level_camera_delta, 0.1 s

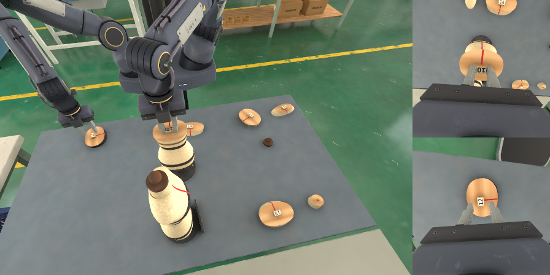R -514 634 495, 0 100 -1, 93 0 37, 37. L -116 434 345, 0 100 0, 98 0 18, 25. Base. Camera 691, -1 81 58, 100 2 0

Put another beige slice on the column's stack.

R500500500 L500506500500500500475
